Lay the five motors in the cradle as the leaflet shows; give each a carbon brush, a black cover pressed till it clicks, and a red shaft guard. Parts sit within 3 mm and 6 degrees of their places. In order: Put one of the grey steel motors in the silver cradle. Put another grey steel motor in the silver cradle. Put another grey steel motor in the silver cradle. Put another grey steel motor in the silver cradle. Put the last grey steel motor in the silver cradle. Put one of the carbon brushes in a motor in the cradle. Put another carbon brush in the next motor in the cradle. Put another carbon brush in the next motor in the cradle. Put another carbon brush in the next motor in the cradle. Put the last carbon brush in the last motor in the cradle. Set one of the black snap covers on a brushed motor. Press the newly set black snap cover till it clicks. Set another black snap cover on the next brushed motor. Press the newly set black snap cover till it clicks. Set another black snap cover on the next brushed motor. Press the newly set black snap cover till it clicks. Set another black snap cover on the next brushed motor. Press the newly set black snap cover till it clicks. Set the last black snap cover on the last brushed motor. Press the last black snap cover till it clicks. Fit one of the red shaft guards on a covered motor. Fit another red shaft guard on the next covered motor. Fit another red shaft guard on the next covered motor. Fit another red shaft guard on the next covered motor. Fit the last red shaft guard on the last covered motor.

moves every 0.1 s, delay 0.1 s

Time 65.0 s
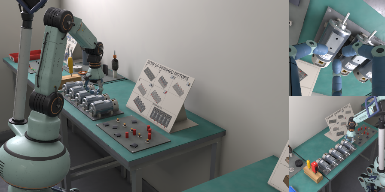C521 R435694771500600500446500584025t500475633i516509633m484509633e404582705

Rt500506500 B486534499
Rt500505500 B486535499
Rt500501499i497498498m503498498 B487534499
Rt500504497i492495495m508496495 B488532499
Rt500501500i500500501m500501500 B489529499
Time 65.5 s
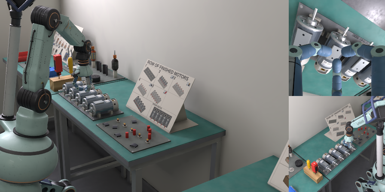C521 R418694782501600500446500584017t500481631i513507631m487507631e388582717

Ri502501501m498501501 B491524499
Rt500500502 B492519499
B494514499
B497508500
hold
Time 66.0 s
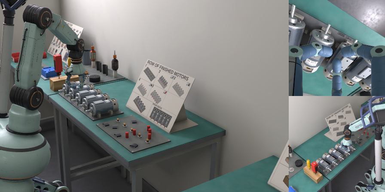C521 R410694788501600500446500584018t500483633i515508632m485508632e379582723

hold
hold
hold
hold
hold
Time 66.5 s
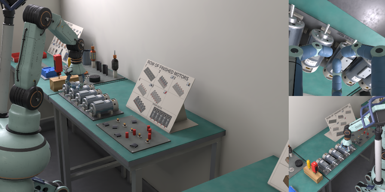C521 R410694788501600500446500584018t500483633i515508632m485508632e379582723

R511501491
R523503482
R533505474
R539507469
R542508466
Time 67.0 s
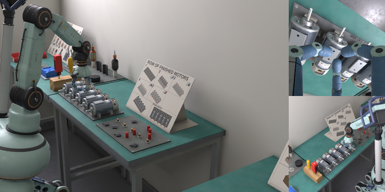C521 R423696778500600501446499584018t500483633i515508632m485508632e380582722

R543510465
R544511466
R543511466
R543512465
R543513466
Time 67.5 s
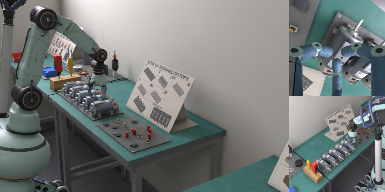C521 R447702759499600501446499584018t500483633i515508632m485508632e388585725

R543515467
R540516469
R532515475
R523513482
R512508491
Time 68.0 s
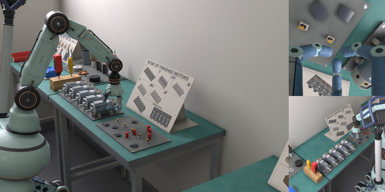C521 R466710744499600500446499584018t500483633i515508632m485508632e402591726

hold
R500501500
hold
R500502500
R501512501500498500500
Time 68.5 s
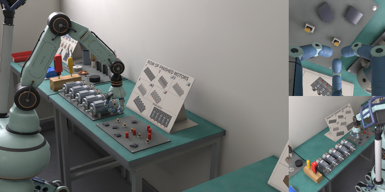C521 R467711744500600500446500584018t500483633i515508632m485508632e403591726

R502522501500497500500
R502524501
R501521500
R500512500
hold
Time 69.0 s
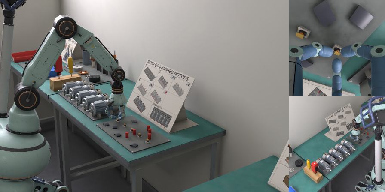C521 R468721744500600500444500583018t500483633i515508632m485508632e410595728

R499500500
hold
Rt500506500i496498500m504498500
hold
hold
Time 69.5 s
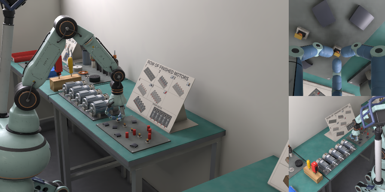C521 R467721744500600500444500583012t500487633i513507632m488507632e409595728

Rt500505500i496498500m504498500
Rt500504500i496498500m504498500
Rt500505500i496498500m504498500
Rt500500499i499499499m501499499
R500500500t500502497i496497496m504497496
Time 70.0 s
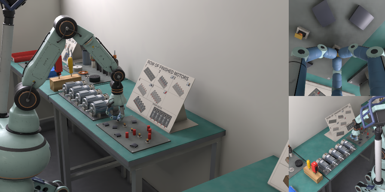C521 R467721744500600500444500583006t500491633i510506634m490506634e409595728

R500499500i495497495m505497495
R500492500
R499484501i495498497m505498497
R496473506
R493466514
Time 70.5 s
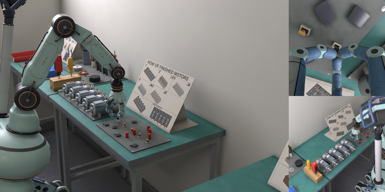C521 R467714745500600500444500583006t500490632i510506633m490506633e405592727

R487466526
R481470537
R477477544
R476484547
R475488549501500501500
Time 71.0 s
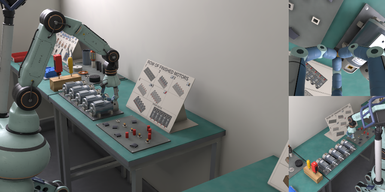C521 R456700765501600499444501583006t500491632i510506633m490506633e394588728

R475491550
R475495549
R475497550t500502500i495498496m505498496
R474498550
R475499550
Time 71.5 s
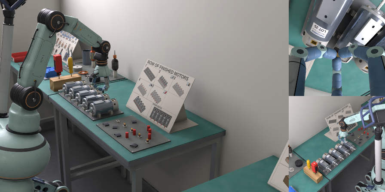C521 R442697792501600500444501583006t500491632i510506633m490506633e392589736

R475500551
R475501550
R475502549
R474503550502500501500
R474503551
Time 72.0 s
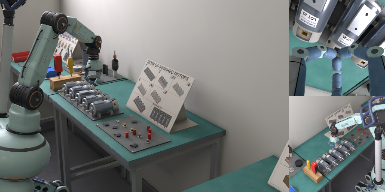C521 R428697820500600500444500583006t500491633i510506632m490506632e393595750

R475503549
R476504549
R475504549
R475504549501501500500
R477504545
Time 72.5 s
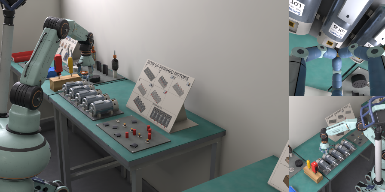C521 R414699846500600501445499583006t500491633i510506632m490506632e390606767

R481504538
R486502529
R492501516
hold
hold
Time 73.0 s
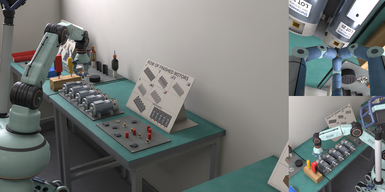C521 R408700859500600501445499584006t500491633i510506632m490506632e388614776

hold
R501507500500501502500
R503513500500502503500
R503513500500502502500
R501510500
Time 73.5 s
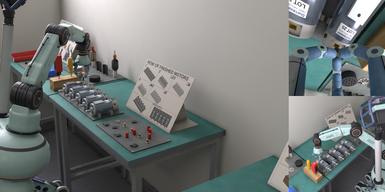C521 R409704859497600501447497585006t500491633i510506632m490506632e389616777

R500507500
R500506500
R500505500
R500505500
hold
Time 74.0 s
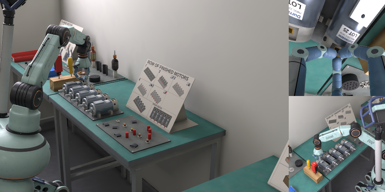C521 R408707859497600502447497585006t500491633i510506632m490506632e390617778

R500501500
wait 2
R500499500t500501499i497499498m503499498
Rt500500501i499500500m501500500
R500498500t500498500i502501500m498501500
R500498500t500495500i504502500m496502500
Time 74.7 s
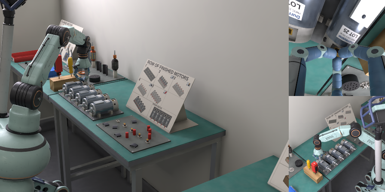C521 R408707859497600502447497585006t500490633i510506633m490506633e390617778

R500497500t500492500i506503500m494503500
R501496499t500494500i504502500m496502500
R504491492
R509487482
R516487469
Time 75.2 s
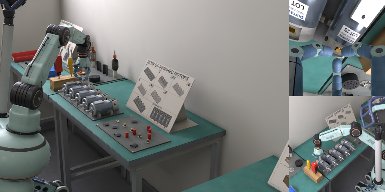C521 R410704857498600502447497585019t500483633i515509633m485509633e390613774

R521491459
R523494454
R524496453499500499500
R524497454
R524498454
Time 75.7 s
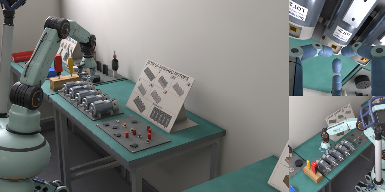C521 R422700834498600502447497585019t500483633i515509633m485509632e393600757

R524498453
R525498453
R524499453499499500500
R524500454
R524501453499500499500
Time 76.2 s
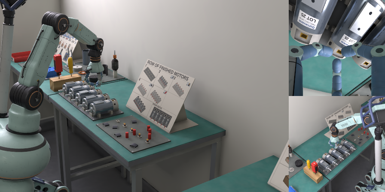C521 R435699808498600502446497584019t500483633i515509633m485509632e395593743

R524501453
R524501454
R524502454
R524503453
R524503453499499499500
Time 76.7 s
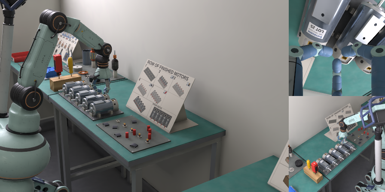C521 R448700783498600502446498584019t500483633i515509633m485509632e395589733

R524503454
R524504454
R525506454
R525507454499500499500
R524508454
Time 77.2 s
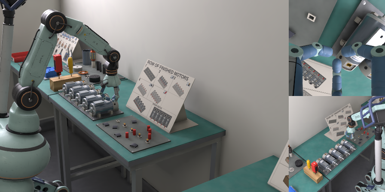C521 R462703757499600502446498584019t500483633i515509633m485509632e398589727

R523509455
R523511457
R521513460499500499500
R517513467
R513512477
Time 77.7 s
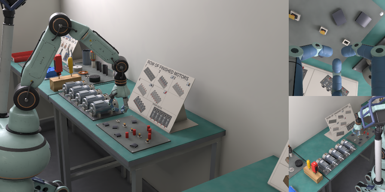C521 R474708734500600501445499584019t500483633i515509633m485509632e407592723

R507508488
hold
hold
hold
R501512501499499500500
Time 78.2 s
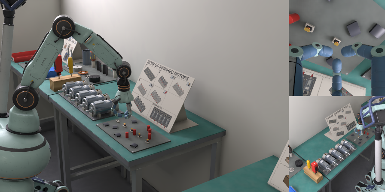C521 R476711729500600501446499584019t500483633i515509633m485509632e409593722

R502523502499498500500
R501525501
R500520500
R500511500
R500504500
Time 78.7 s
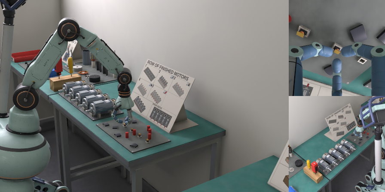C521 R477721729500600500444500583019t500483633i515509633m485509632e415598724

hold
hold
Rt500506500i496498500m504498500
hold
R501499500i496498500m504498500
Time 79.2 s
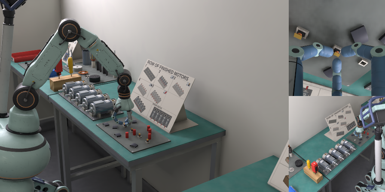C521 R477721729500600500444500583013t500487633i513508633m487507633e415598724

Rt500505500i496498500m504497500
Rt500505500i496498500m504497500
Rt500505500i496497500m504497500
Rt500499500i500500499m502499500
Rt500502498i496497497m503499497
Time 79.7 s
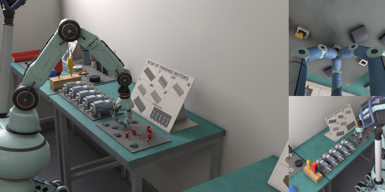C521 R477721729500600500444500583005t500491634i511506634m491505634e415597724

R500500500t500503497i494496495m505498496
R499493500t500503498i495497497m503499497
R498486502
R494481512t500502499
R489479523i495497496
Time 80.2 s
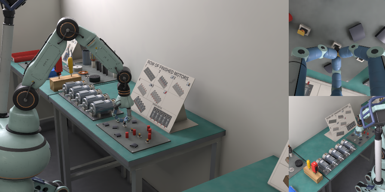C521 R476716731500600500444500583005t500492632i511507634m491504633e411595724

R483479534
R479480541
R477481545m505500497
R477483545i495496496
R477485546
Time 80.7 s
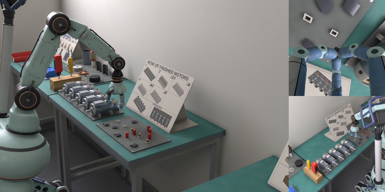C521 R465705753501600499444501583005t500492632i511507633m491505633e400590728

R477485546i494496495m506499496
R477486546501500501500
R477487547
R477488547m506500497
R476489547
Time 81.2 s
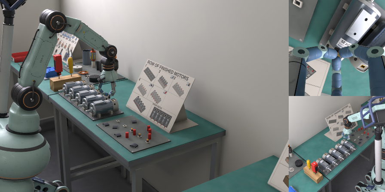C521 R452698778501600499444501583005t500492632i511507633m491505633e394589732

R476490546
R477491547
R477493547
R477494547
R477495547
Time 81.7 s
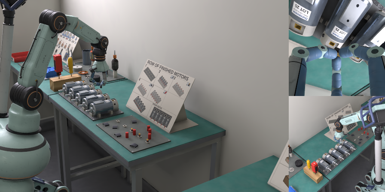C521 R439693804500600500444501583005t500492632i511507633m491505633e393591741

R476497547502500501500
R476500548
R477503547
R478508545
R479513541
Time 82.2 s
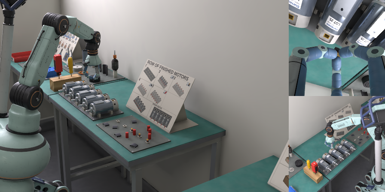C521 R426694830500600500444499583005t500492632i511507633m491505633e393599755

R484516532
R489517522
R495511511t500501500m505501497
Ri495496496m504501498
hold
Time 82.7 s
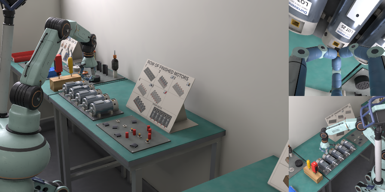C521 R421700840500600501444499583005t500491633i511506633m491505633e393604764

hold
hold
hold
R502506500499503505500
R504512500498505509500
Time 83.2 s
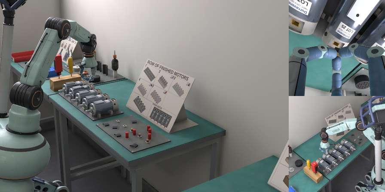C521 R421701840497600501446498584005t500491633i511506633m491505633e394605764

R504513501499503507500
R501510501
R500507499
R500506499
R500506500
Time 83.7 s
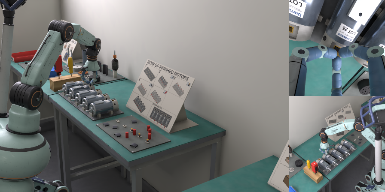C521 R422706840491600500448495585005t500491633i511506633m491505633e396608766

R500505500
hold
hold
hold
R500499501499500500500t500501500i497498498m502500499
Rt500500499i499500500m501500500
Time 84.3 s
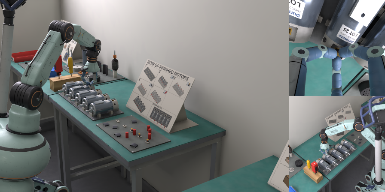C521 R422707840491600499448496585005t500491633i511506633m491505633e397609767

R500499500t500498500i502501500m498501500
R500498499t500495500i504502500m496502500
R500497499t500491500i507504499m493504500
R501496498i504502499m495503500
R505492490i501501500
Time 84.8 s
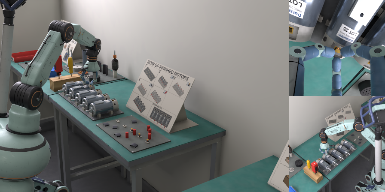C521 R422706840491600499448496585018t500484633i516509633m485508633e396609767

R510488479t500499500i499500500
R517489466
R523493456500500499500
R526496451
R526498450500499499500
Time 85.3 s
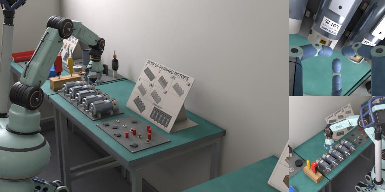C521 R432702821492600500448496585019t500482633i515509633m485508633e398600754

R526500451
R525500451499500498500
R525501450
R525501451
R526501451499499499500
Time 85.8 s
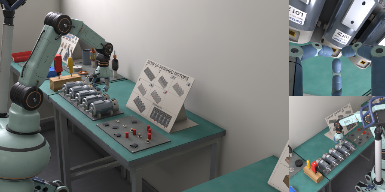C521 R446702793493600500448496585019t500482633i515509633m485508633e399593740

R527501451
R526502450500500498500
R525503450
R526502450499500498500
R527503450
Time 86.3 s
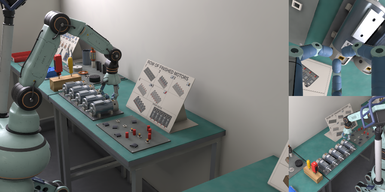C521 R460703766496600500447497585019t500482633i515509633m485508633e400591731

R526503451499499499500
R526504451
R526504451499500498500
R526504450499500498500
R526504451
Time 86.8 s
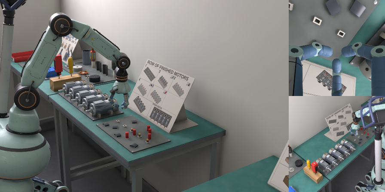C521 R475705739497600500446498584019t500482633i515509633m485508633e406592725

R527506451499499499500
R527506450499499498500
R526507450
R525507452500500498500
R524508455
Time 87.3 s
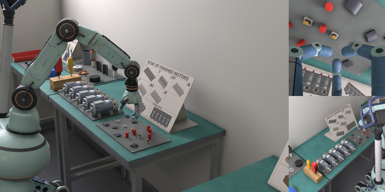C521 R489708712499600501445499584019t500482633i515509633m485508633e416598717

R520508462
R514507473499500499500
R508504486
hold
hold
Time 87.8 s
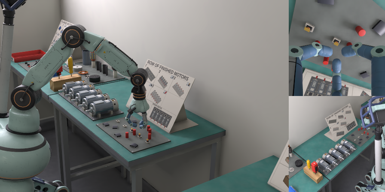C521 R495711700500600500445500584019t500482633i515509633m485508633e423602712

hold
R501512500500499500500
R501524501500498500500
R501526501
R501520500
